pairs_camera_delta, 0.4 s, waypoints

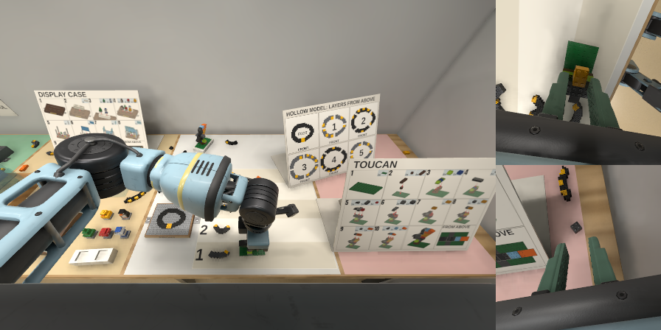R 735 207 486, 5 2 100, 99 -10 -4, 26. L 21 210 499, -1 67 75, 2 75 -67, 25. Base. Head 0 48. Camera 588, 0 -67 -74

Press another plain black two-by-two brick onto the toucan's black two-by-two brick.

R: position x=-1 y=-3 z=+47 rotation rx=-8.7 ry=-7.8 rz=-3.0 grip=+9 | L: position x=+0 y=+0 z=+0
